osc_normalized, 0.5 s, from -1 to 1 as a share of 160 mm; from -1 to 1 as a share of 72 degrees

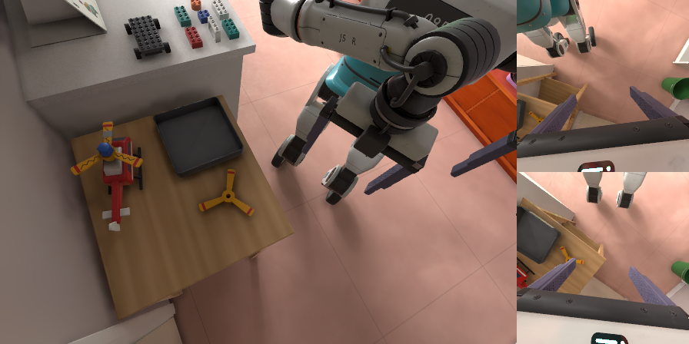R 487 0 299, 0 0 -100, 0 100 0, 128. L 350 268 310, 0 0 -100, 0 100 0, 128. Base. Camera 774 -58 721, -39 -13 -91, -56 82 13

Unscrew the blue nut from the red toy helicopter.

[0.003, -0.017, 0.002, 0.000, 0.000, 0.000, -1.00, 0.003, -0.010, -0.001, 0.000, 0.000, 0.000, -1.00, 0.386, -0.020, -0.105]
